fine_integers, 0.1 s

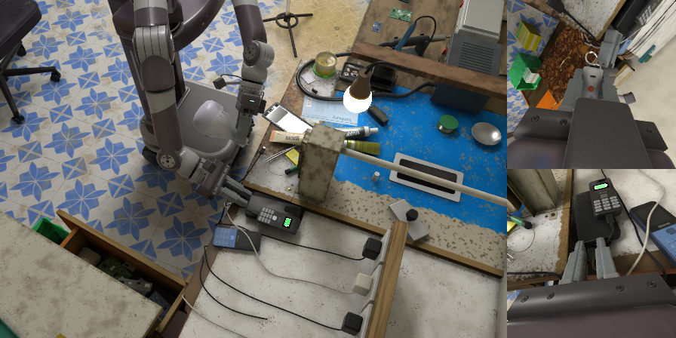R 481 -566 755, 91 0 -42, 0 -100 -1, 18. L 418 -443 837, 5 -72 -69, 40 -62 67, 28. Camera 702 -1070 1771, -19 50 -85, 93 37 1
48133,-56617,75480,-26444,134,-16854,1810,41778,-44325,83673,22884,5068,-1503,2823

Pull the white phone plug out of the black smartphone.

48169,-56615,75515,-26377,106,-17008,10,41764,-44320,83689,22875,5090,-1526,1837
